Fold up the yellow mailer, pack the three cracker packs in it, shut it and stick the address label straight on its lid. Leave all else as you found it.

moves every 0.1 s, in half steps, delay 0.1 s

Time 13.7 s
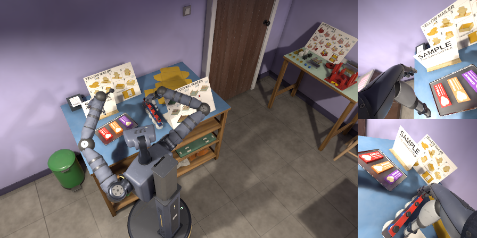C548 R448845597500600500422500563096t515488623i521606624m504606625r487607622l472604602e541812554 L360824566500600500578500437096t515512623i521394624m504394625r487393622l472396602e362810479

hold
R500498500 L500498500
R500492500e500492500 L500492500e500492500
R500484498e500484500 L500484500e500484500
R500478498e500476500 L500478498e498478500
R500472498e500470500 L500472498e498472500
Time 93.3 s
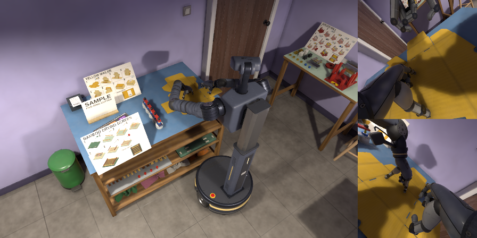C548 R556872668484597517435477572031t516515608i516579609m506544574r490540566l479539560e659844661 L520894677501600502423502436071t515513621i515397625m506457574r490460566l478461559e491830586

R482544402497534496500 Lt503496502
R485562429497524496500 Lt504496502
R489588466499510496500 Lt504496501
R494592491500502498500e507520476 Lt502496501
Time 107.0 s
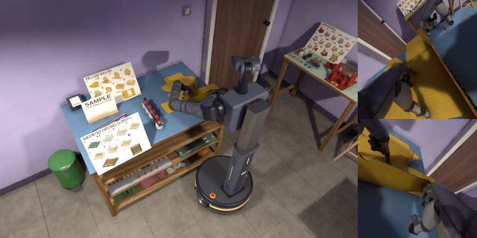C548 R574893670488599506474491596032t515514608i516579609m506544574r490540566l479539560e660873622 L519894676501600503423503436071t514513621i515399625m506457574r490460566l478461559e491831586

R483498526492466512500e534478536 Lt500495501
R486498521494466511500 Lt505495502
R488500519494466509500
R487502517494466509500i500501500 Lt503495502
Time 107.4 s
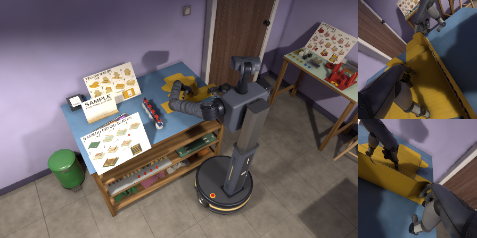C548 R571892674479598497451492587031t515514608i516578609m506544574r490540566l479539560e667868630 L519894676501600503423503436071t514513621i515398625m506457574r490460566l479461559e491831586

R483502518491464508500 Lt505495501
R483502516491464508500i500502500 Lt504495501
R483502516493464506500 Lt505495502
R484502513495464503500 Lt504495502
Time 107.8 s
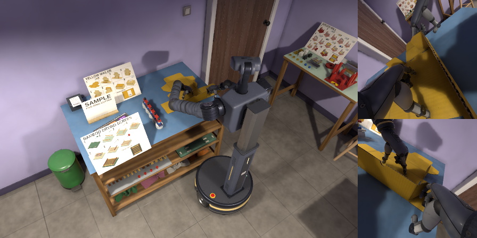C548 R568892677475596486430493571032t515514608i516579609m506544574r490540566l479539560e670862638 L519894676501600503423503436071t514513621i515398625m506457574r490460566l478461559e491831586

R484502511496464501500 Lt502495502
R484502510498464500500 Lt504495501
R484502510500464500500 Lt503495501
R485502507502464500500
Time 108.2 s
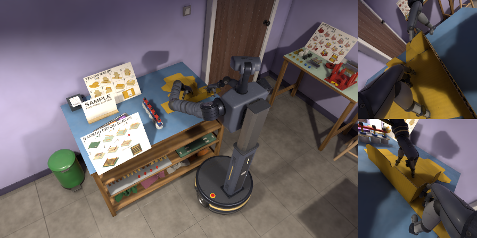C548 R566891678479595479415493553032t515514608i515580609m506544574r490540566l479539560e669858644 L519894676501600503423503436071t514513621i515398625m506457574r490460566l478461559e491831586

R485504505502464498500 Lt505495502
R485504505502464498500 Lt504495502
R485504505502462500500 Lt505495502
R484504503502462500500 Lt504495502
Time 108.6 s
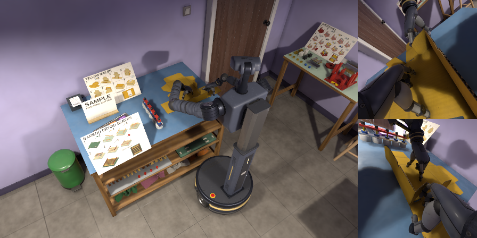C548 R563891679487596475403493525032t515514608i515580609m506544574r490540566l479539560e662854652 L519894676501600503423503436070t514513621i515398625m506457574r490460566l478461559e491831586

R484506501504464499500i500500501 Lt500495502
R484508501504464499500 Lt505495502
R484508501502464500500i500499500 Lt504495501
R486510501502464500500 Lt505495501
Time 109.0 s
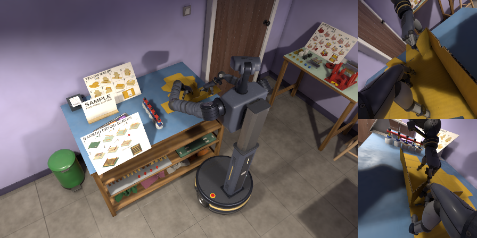C548 R561892678493597475400492497032t515514608i515580610m506544574r490540566l479539560e654852655 L519894676501600503423503436071t514513622i515398625m506457574r490460566l478461559e491830586

R486510501502464500500 Li503510503
R485508499504464499500 Lt505495502
R487508499504464499500 Lt504495502
R489508498502464500500 Lt502495501i502510502
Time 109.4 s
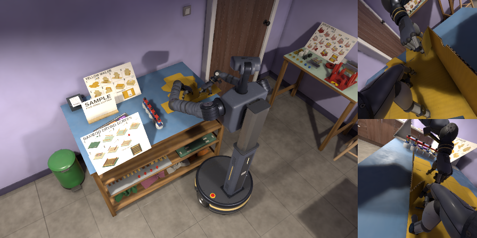C548 R558893677500597477405493470032t515514608i516579609m506544574r490540566l479539560e645850658 L519894676501600503423503436070t515513621i516399625m506457574r490460566l478461559e491831586

R489508498502472500500 Lt504495501
R494506501500486500500 Lt504495502
R499504506500504500500i500501500 Lt500495502
R506502511498522498500 Lt504495502
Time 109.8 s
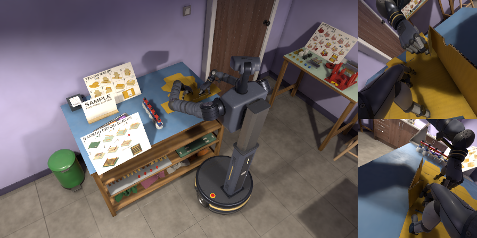C548 R557894677503597478411493455032t515514608i516579609m506544574r490540566l479539560e641849659 L519894676501600503423503436071t514513621i516398625m506457574r490460566l478461559e491831586

R509500514496534499500 Lt503495501
R509502514496536499500 Lt504495502
R511502512498536498500 Lt503495502
R512502510498536498500 Lt504495502
